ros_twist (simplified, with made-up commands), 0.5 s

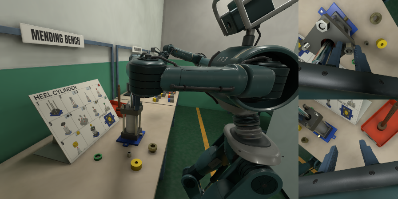R 468 -241 309, 45 45 -77, 71 -71 0, 49. L 458 63 192, 0 1 -100, -54 84 1, 27. Base. Camera 255 674 430, 22 -93 -30, -97 -24 5

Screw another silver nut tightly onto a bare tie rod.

right_twist: {linear: {x: 0.000, y: 0.000, z: 0.000}, angular: {x: 0.00, y: 0.00, z: 0.00}}
right_gripper: {position: 0.049}
left_twist: {linear: {x: 0.000, y: 0.000, z: 0.000}, angular: {x: 0.00, y: -0.01, z: 2.10}}
left_gripper: {position: 0.027}
cmd_vel: {linear: {x: 0.000, y: 0.000}, angular: {z: 0.000}}
